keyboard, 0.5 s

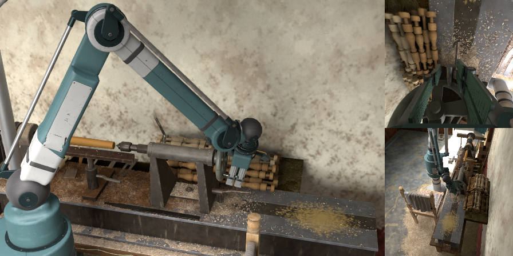R 157 1138 1700, -11 91 41, -23 37 -90, 45. Camera 1274, -1 48 88, 100 1 0

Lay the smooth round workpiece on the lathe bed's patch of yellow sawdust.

> d6 r46 s23
